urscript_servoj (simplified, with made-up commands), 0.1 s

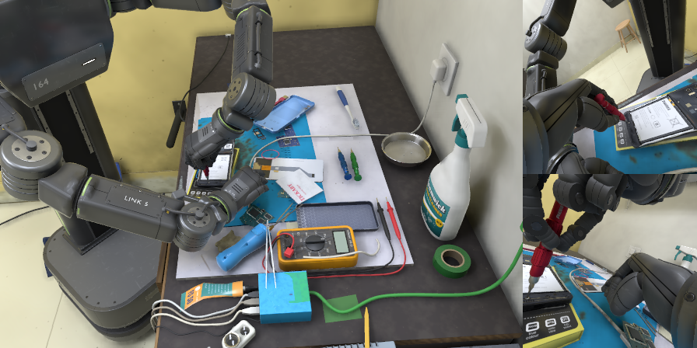R joints 72 4 -102 39 2 57 88, 553 129 38, -27 67 -69, 19 74 64, 0, tips 18 36 68, 15 37 103, 5 36 63, -8 34 55, -18 32 50. L joints 96 27 -110 78 140 -77 -87, 477 71 86, -12 6 -99, 61 79 -3, 4, tips 13 -31 104, 20 -50 106, 5 -45 103, -9 -36 47, -19 -35 43. Torso joints 608. Camera 1048 -332 707, -51 51 -69, 73 68 -5
right: servoj([1.2522, 0.0657, -1.7875, 0.6848, 0.0326, 0.9924, 1.5377])
right: rq_move(255)
right: set_thumb([0.018, 0.036, 0.068])
right: set_index([0.015, 0.037, 0.103])
right: set_middle([0.005, 0.036, 0.063])
right: set_ring([-0.008, 0.034, 0.055])
right: set_little([-0.018, 0.032, 0.050])
left: servoj([1.6814, 0.4625, -1.9248, 1.3572, 2.4400, -1.3378, -1.5206])
left: rq_move(243)
left: set_thumb([0.013, -0.031, 0.104])
left: set_index([0.020, -0.050, 0.106])
left: set_middle([0.005, -0.045, 0.103])
left: set_ring([-0.009, -0.036, 0.047])
left: set_little([-0.019, -0.035, 0.043])
set_torso([0.608])

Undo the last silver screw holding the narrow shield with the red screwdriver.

right: set_thumb([0.018, 0.037, 0.067])
right: set_index([0.015, 0.038, 0.104])
left: servoj([1.6774, 0.4606, -1.9253, 1.3541, 2.4381, -1.3365, -1.5230])
left: rq_move(255)
left: set_thumb([0.017, -0.041, 0.101])
left: set_index([0.018, -0.039, 0.102])
left: set_middle([0.005, -0.046, 0.103])
left: set_ring([-0.009, -0.037, 0.047])
left: set_little([-0.018, -0.035, 0.043])
